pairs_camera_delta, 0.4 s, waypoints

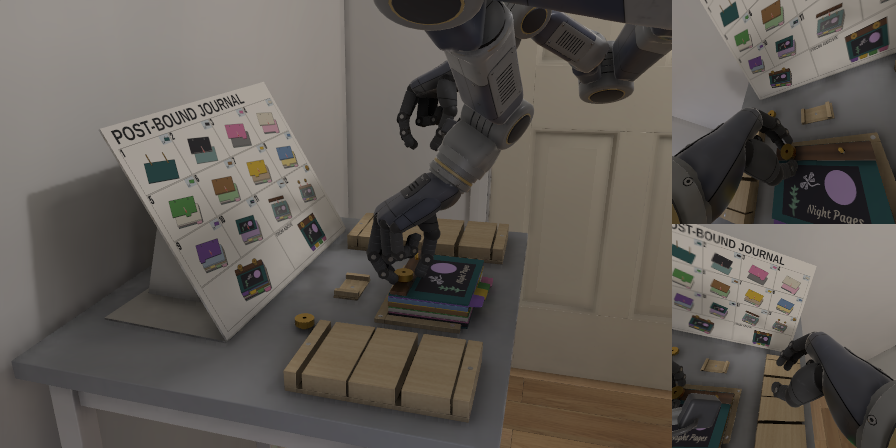R 137 -130 1000, -16 99 6, -82 -16 55, 26, tips 15 27 124, 23 67 125, 6 68 126, -10 40 66, -21 39 60. L 90 62 864, 3 94 34, 99 -6 9, 24, tips 15 -23 124, 24 -62 125, 6 -62 126, -10 -40 66, -21 -39 60. Base. Camera 414, -3 -94 -34

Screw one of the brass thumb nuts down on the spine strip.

R: position x=+1 y=+0 z=-1 rotation rx=+0.1 ry=+0.0 rz=+0.0 grip=+1 thumb thumb_x=+0 thumb_y=+0 thumb_z=+0 index index_x=+0 index_y=-1 index_z=+0 middle middle_x=+0 middle_y=+0 middle_z=+0 ring ring_x=+0 ring_y=+0 ring_z=+0 little little_x=+0 little_y=+0 little_z=+1 | L: position x=+0 y=-1 z=+2 rotation rx=+1.5 ry=+35.9 rz=+13.0 grip=-20 thumb thumb_x=+1 thumb_y=-11 thumb_z=-1 index index_x=-1 index_y=+4 index_z=-1 middle middle_x=+0 middle_y=+7 middle_z=-2 ring ring_x=+0 ring_y=+0 ring_z=-2 little little_x=+0 little_y=-1 little_z=-3 | base forward=+0 left=+0 turn_left=+0.0
